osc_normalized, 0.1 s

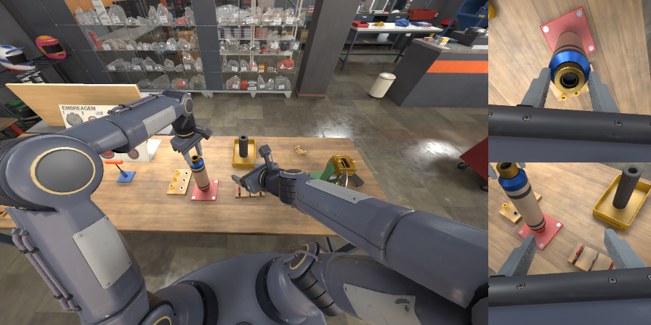R 392 -99 1048, 75 34 -57, 41 -91 0, 86. L 509 77 1037, 0 0 -100, -75 66 0, 47. Base. Head -12 49. Camera 48 -17 1499, 64 -14 -75, -22 -98 0

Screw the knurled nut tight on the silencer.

[0.000, 0.000, 0.000, 0.000, 0.000, 0.000, -0.56, -0.001, 0.000, 0.000, -0.001, -0.013, 0.332, 0.15, 0.000, 0.000, 0.000, 0.000, 0.000]
